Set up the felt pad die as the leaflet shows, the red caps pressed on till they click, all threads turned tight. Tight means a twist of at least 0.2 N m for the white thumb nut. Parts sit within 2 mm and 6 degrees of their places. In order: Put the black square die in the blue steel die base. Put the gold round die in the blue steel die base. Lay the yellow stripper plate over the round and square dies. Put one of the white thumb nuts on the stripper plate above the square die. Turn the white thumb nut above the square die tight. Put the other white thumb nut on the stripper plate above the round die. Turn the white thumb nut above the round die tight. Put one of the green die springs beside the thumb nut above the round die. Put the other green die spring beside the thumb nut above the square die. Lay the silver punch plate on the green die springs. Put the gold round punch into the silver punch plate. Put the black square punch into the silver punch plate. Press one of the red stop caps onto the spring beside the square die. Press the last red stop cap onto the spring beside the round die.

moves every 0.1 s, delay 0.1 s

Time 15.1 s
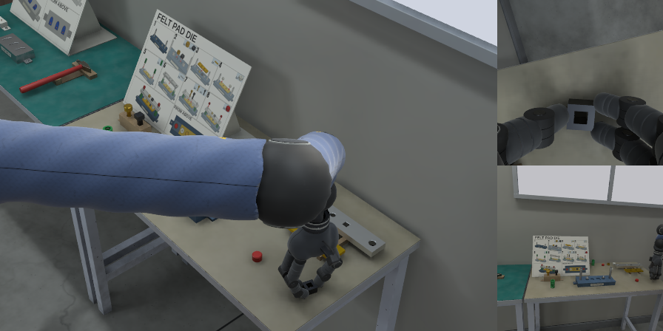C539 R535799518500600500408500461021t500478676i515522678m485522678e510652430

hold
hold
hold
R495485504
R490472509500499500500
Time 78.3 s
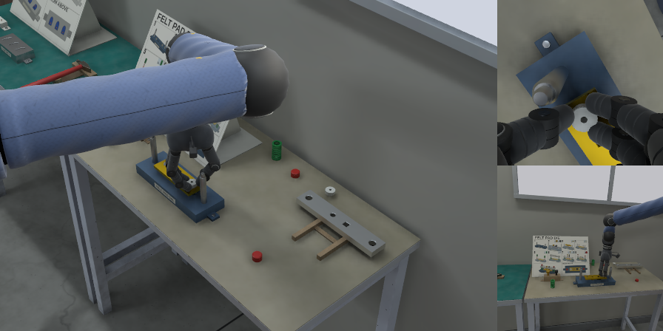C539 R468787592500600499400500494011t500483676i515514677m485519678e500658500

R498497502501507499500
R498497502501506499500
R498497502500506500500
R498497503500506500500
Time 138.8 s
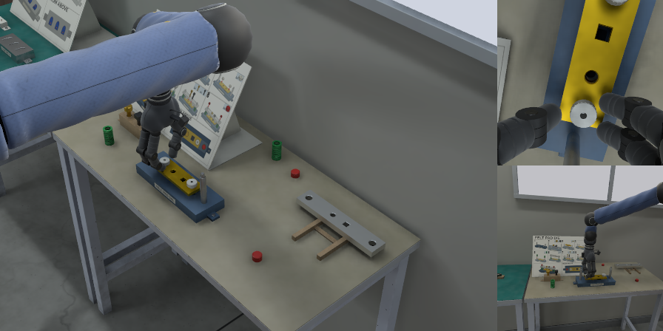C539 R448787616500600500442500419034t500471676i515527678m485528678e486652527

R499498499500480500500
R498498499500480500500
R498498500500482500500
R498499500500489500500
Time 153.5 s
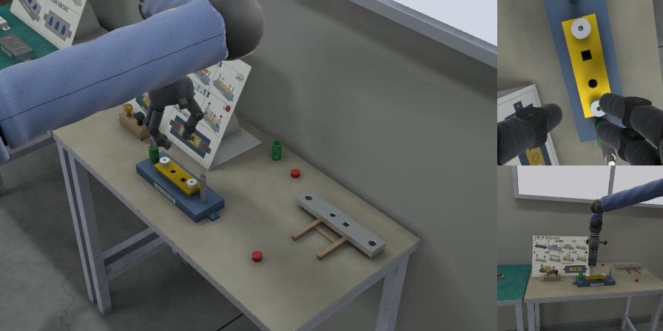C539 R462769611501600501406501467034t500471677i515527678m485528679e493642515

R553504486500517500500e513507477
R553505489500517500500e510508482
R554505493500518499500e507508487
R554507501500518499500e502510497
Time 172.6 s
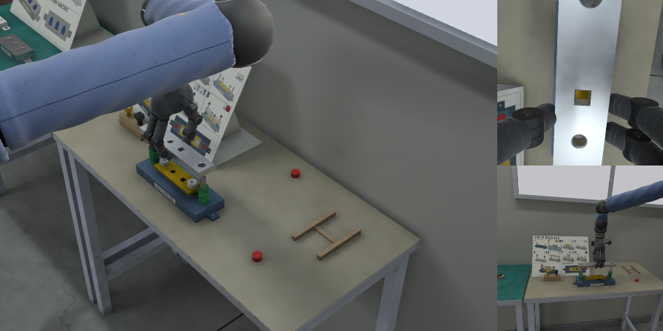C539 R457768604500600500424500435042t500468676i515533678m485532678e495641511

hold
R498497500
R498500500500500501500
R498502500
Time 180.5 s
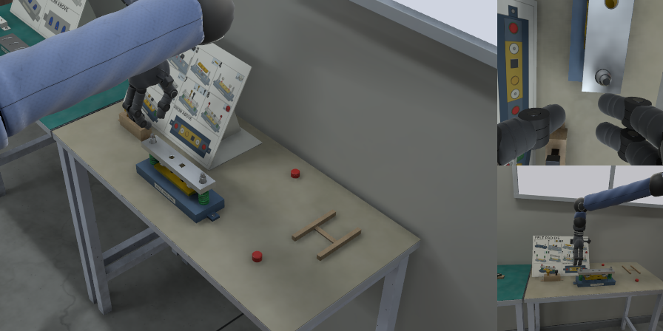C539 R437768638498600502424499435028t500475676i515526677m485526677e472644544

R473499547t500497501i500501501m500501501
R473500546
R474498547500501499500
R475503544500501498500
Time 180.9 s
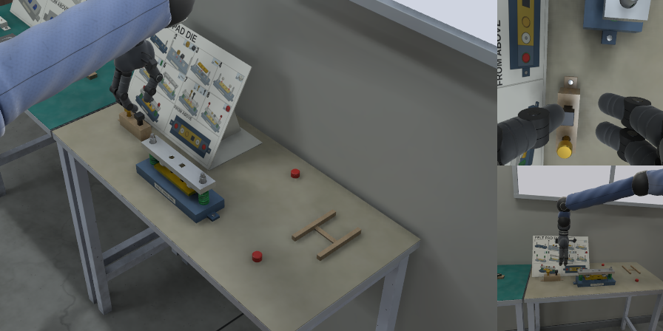C539 R426768658499600501424499435031t500473677i515527678m485527678e453647561

R478510539
R484515529
R491518516
R496516506
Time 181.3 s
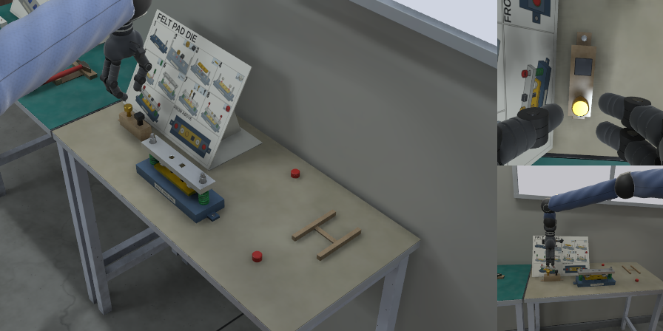C539 R418773674500600500423500436032t500472677i515527678m485527678e436653571

R499508500501500499500
R499501499
hold
R498499499
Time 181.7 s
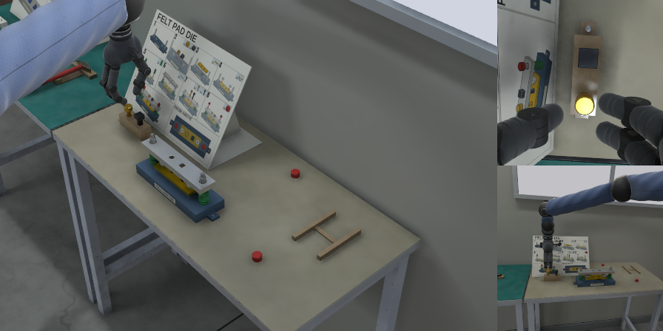C539 R418776674500600500423501436032t500472677i515527678m485527678e435655572

hold
hold
R499500499
hold
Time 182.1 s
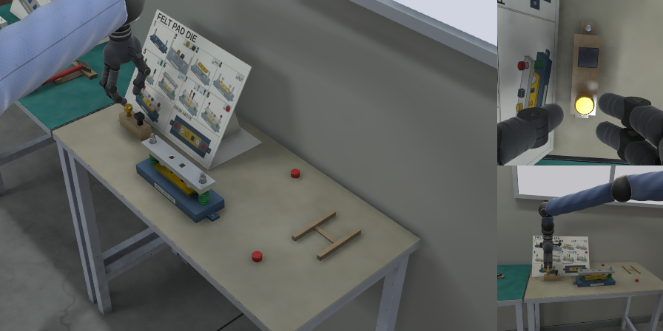C539 R418777674500600501423501436032t500472677i515527678m485527678e435655572

hold
R498499499
hold
Rt500502500i500497500m500497500
R498506499t500503499i500498499m500498499
R497516498t500502500i500498500m500498500
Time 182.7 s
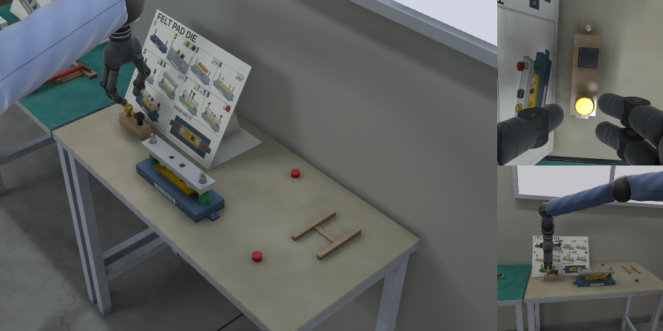C539 R418778674500600501423501436029t500474676i515525678m485525678e435656572

R497520498t500503499i500498499m500498499
R499516499500500500500t500500501i500499500m500499500
R500508499t500499500
R499503498
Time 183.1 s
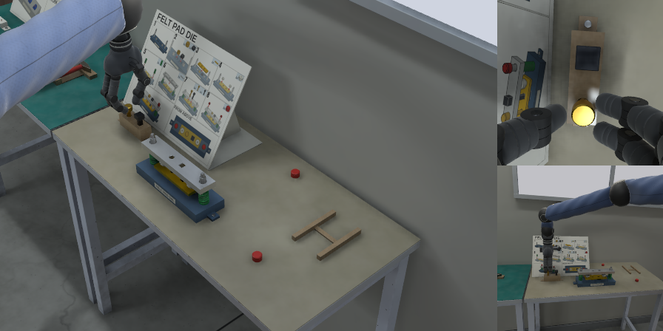C539 R418785674500600500424500436026t500475677i515524678m485524678e433661572

hold
hold
Rt500502500i500499500m500498500
Rt500504500i500496500m500496500
Rt500504500
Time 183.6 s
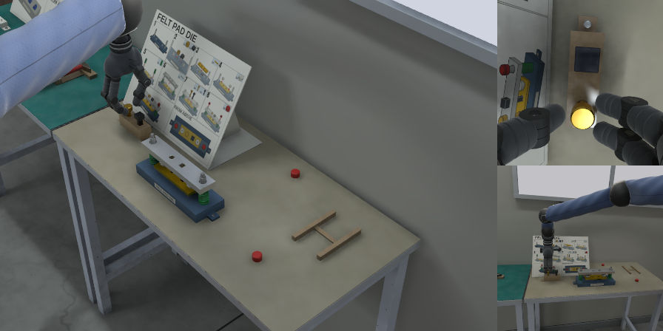C539 R418785674500600500423500436025t500475676i515523678m485523678e433661572

Rt500504500i500496500m500496500
Rt500504500i500496500m500496500
Rt500504500i500496500m500496500
Rt500499500i500496500m500499500
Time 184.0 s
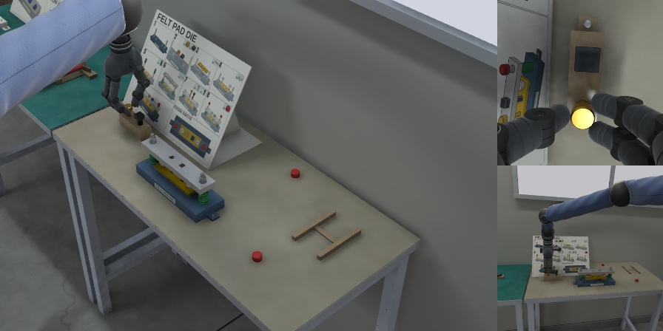C539 R418785674500600500423500436016t500480676i515518678m485519678e433661572

Rt500499500i500496500m500501500
Rt500503499i500500499m500498499
Rt500508498i500498499m500495499
hold
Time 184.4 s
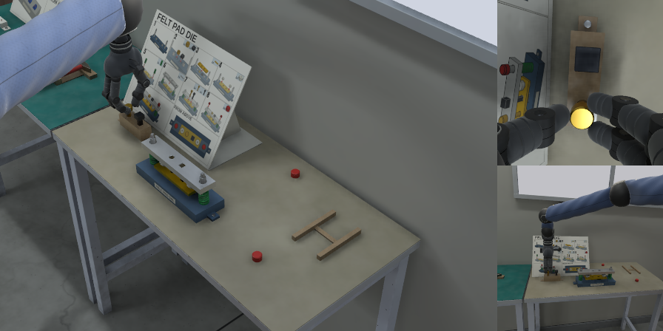C539 R418785674500600500423500436015t500480676i515516678m485519678e433661572

Rt500507498i500496499
Rm500493498
Rt500507498i500495499
Rm500492497
R499498499
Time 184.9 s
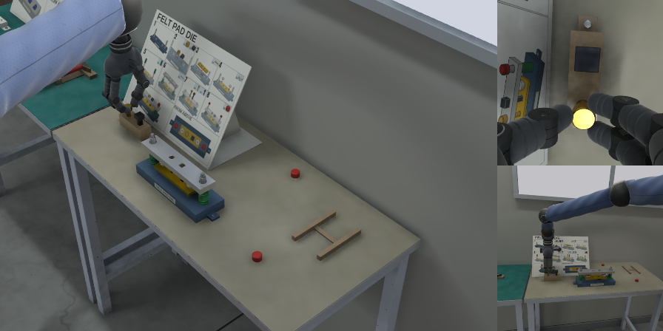C539 R418785674500600500423500436013t500482677i515516678m485518678e433661572

R499491499t500508497
R498483499
R499477499i500495498
R499475499t500509496m500492497e497486503
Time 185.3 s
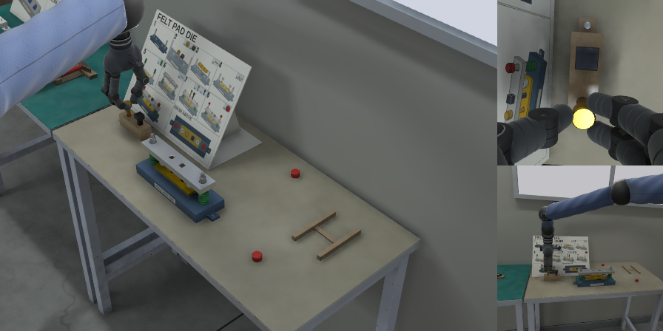C539 R418780674500600501423501436012t500482677i515516678m485518678e435657571

R499473498t500510496i500494498m500491497
R500471496
R508472485
R517474471
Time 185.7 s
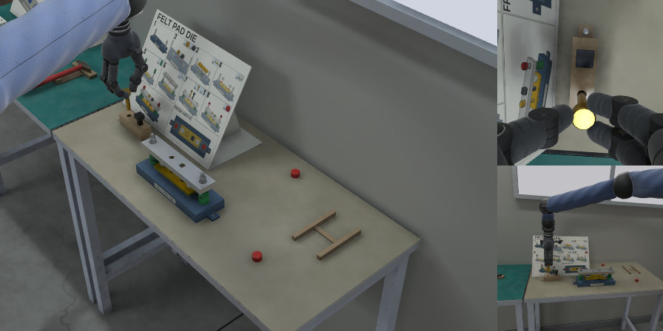C539 R419769672501600501424501436012t500482676i515515678m485518678e440649569

R524479460
R527484455
R527488454
R527490454
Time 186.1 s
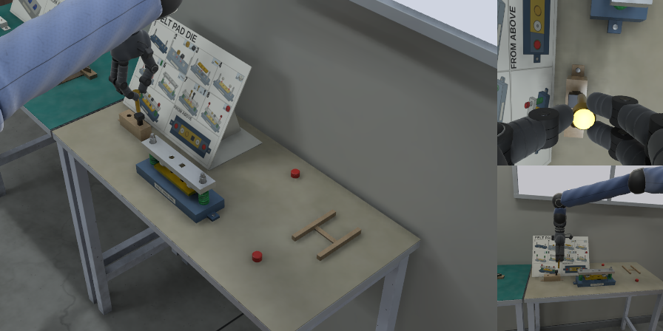C539 R430762654501600502424502436012t500482676i515515678m485518678e460642554

R526492454498500501500e536494467
R526492453e534492466
R526490453e530479465
R525489453e527477465
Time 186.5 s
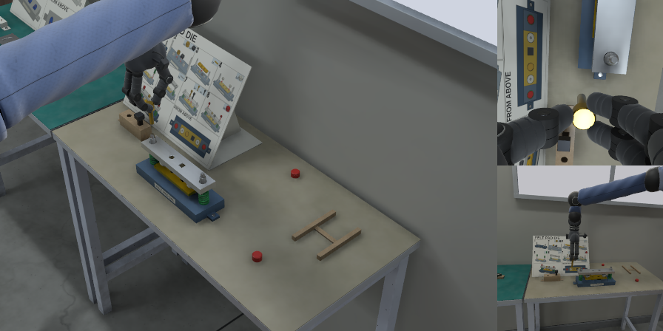C539 R441759635500600501424501436012t500482676i515515678m485518678e476636538

R523488452e528485462
R522487452e529492459
R520494455e525497463
R516502461
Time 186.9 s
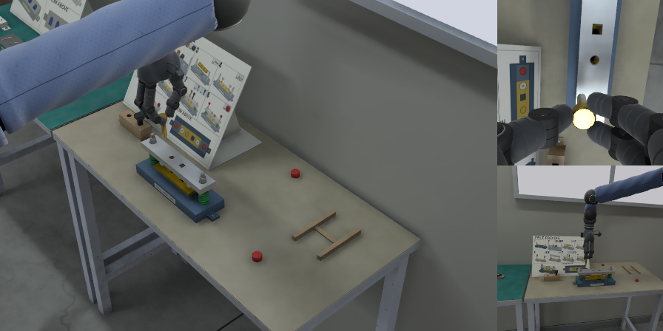C539 R451755616500600501424501436012t500482676i515515678m485518678e488630521

R510511474
R504517487
R500513496
hold
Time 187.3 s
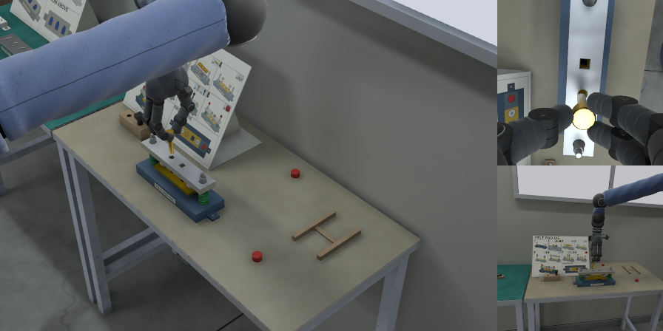C539 R454761608500600500424500436012t500482676i515515678m485518678e492634516

hold
hold
hold
hold
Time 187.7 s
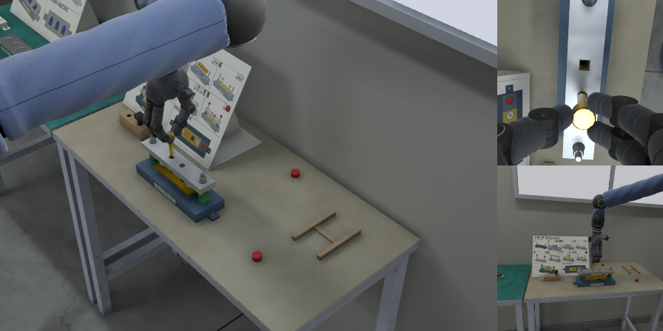C539 R454761608500600500424500436012t500482676i515515678m485518678e492634516

hold
R498498501
hold
hold
hold
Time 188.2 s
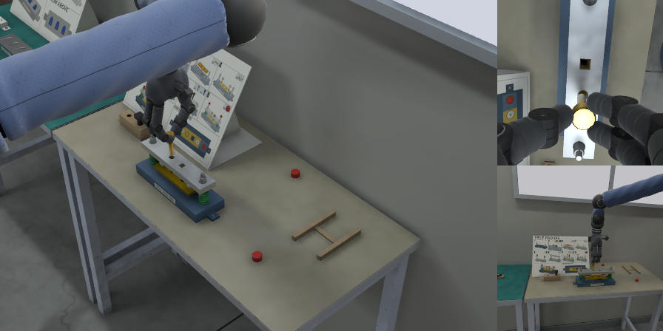C539 R454761609500600500424500436012t500482676i515515678m485518678e491634516

R499499499m500490496
R499501499499501501500
R498504500
R498504500
R498504499
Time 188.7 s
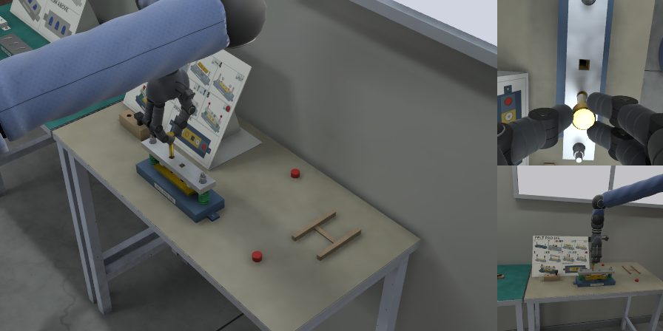C539 R454763609499600499423498436012t500482676i515515678m485518678e491635517

R499504499
R499504499
R498504500
R498504500
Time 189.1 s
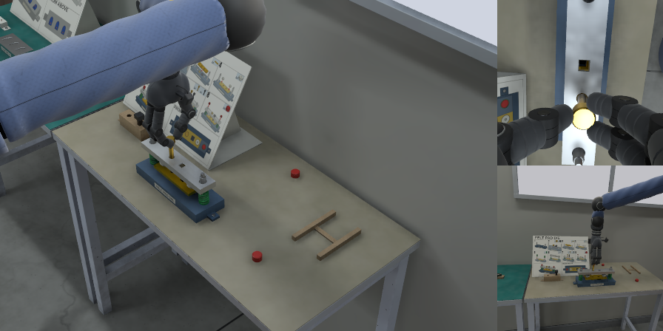C539 R454765609499600499423498436012t500482676i515515678m485518678e491636517

R499504500
R499504499
R498504499
R498504499
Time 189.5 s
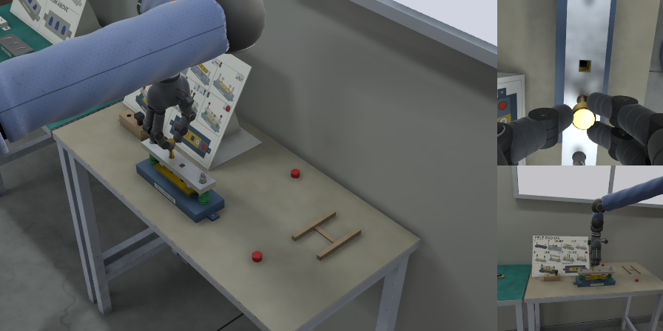C539 R454768609499600499423498436012t500482676i515515678m485518678e491638517

R499504500
R499504499
R499504499
R499504500
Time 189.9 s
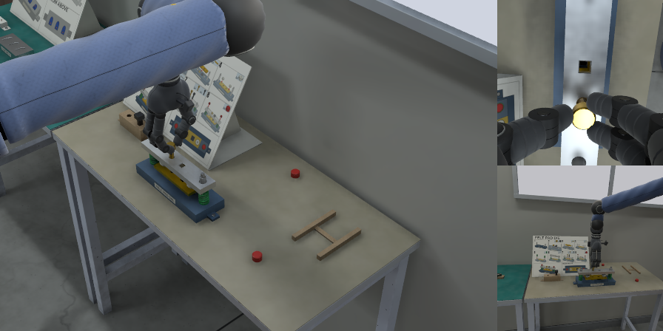C539 R454770608499600499423498436012t500482676i515515678m485518678e491640518

R499504500
R498504500e497502505
R498504499e497502505
R498503500e499503502
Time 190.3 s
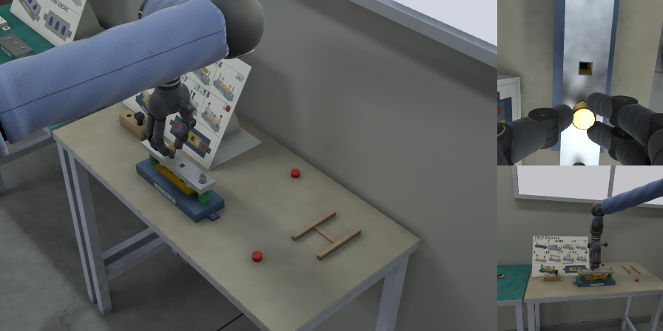C539 R454773609499600499423498436012t500482676i515515678m485518678e491640519

R499504499e500508501
R499505499e500507501
R499504499
R498504499
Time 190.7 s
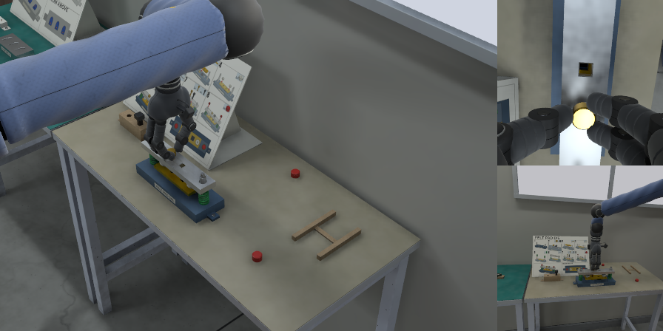C539 R454775609499600499423498436012t500482676i515515678m485518678e491641519

hold
hold
R499498500
hold
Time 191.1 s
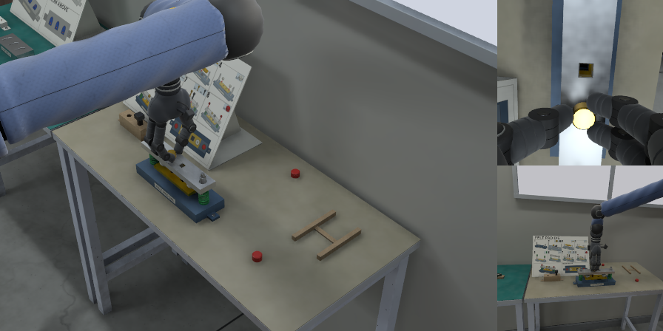C539 R454776609499600499423499436012t500482676i515515678m485518678e491642519

hold
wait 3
R498499499t500505499i500496499m500494498
Rt500501500i500499500m500499500
Rt500499500i500501500m500501500
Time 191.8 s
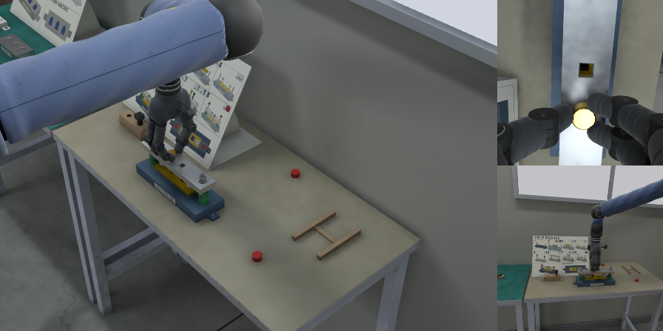C539 R454776609499600499423499436012t500482676i515516678m485518678e491642519

Rt500498500i500503500m500503500
Rt500496500i500504500m500503500
Ri500504500m500504500
Rm500504500
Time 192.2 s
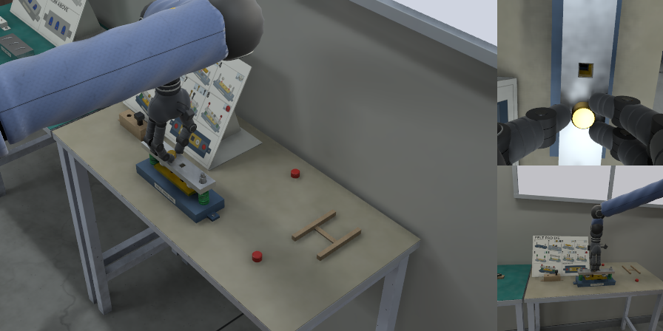C539 R454776609499600499423499436018t500479677i515519678m485521678e491642519

Rm500504500
hold
hold
hold
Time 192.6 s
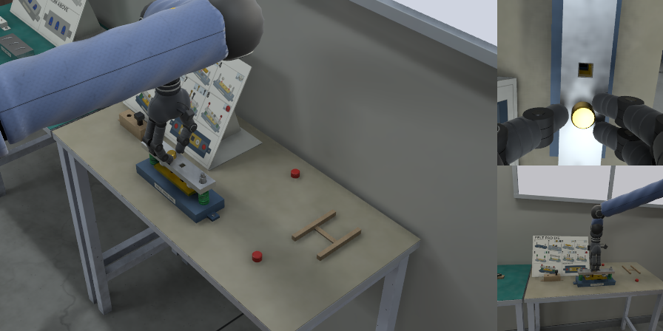C539 R454776609499600499423499436023t500477677i515521678m485524678e491642519

hold
R497483503t500494500i500506500m500505500
R494470509m500506500
R487470525m500503500
R479482541i500503500m500499500
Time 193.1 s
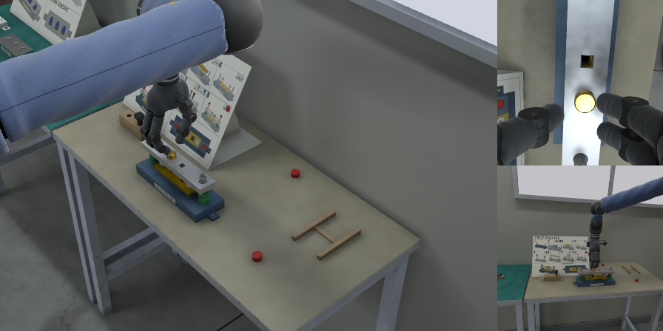C539 R452767613499600499423499436033t500472677i515526678m485529678e489638522

R474493551m500498500e466502548
R473499553500499499500m500499500e463504548
R473501552e462506545
R473501550
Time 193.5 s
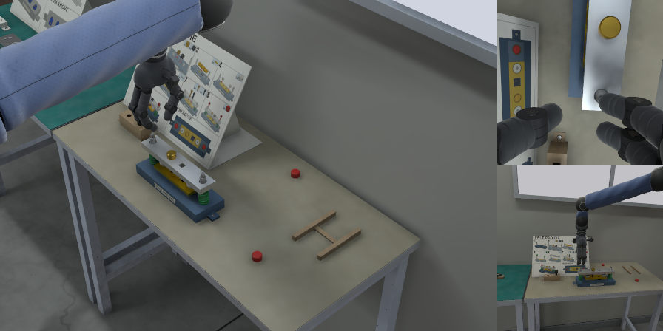C539 R442767635499600498424498436033t500471677i515528678m485528678e474639541

R472501550
R472503550502500499500
R473509546
R477514539
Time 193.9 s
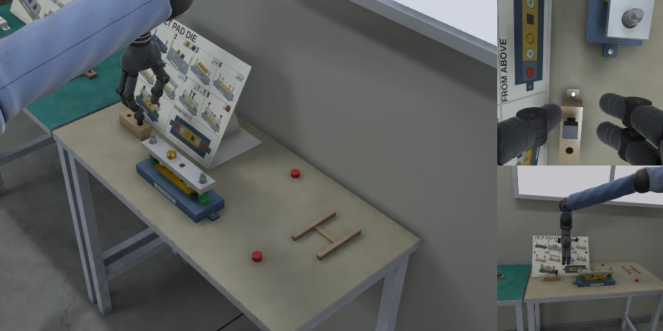C539 R431769656499600499424499436033t500471677i515528678m485528678e456643558

R485519525
R493519513
R498512503
hold
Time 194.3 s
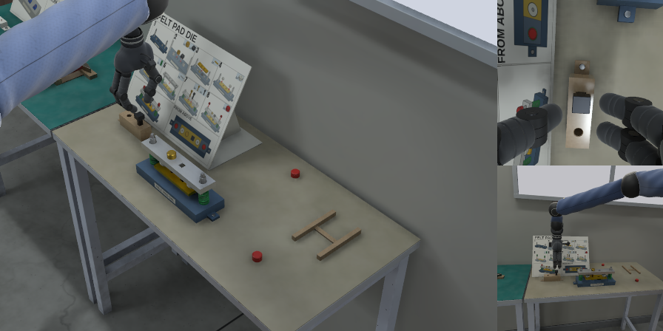C539 R427777663499600499424499436033t500471677i515528678m485528678e448650564

R499498499501500499500
hold
R498501499t500501500
R497509499t500504499i500498499m500498499
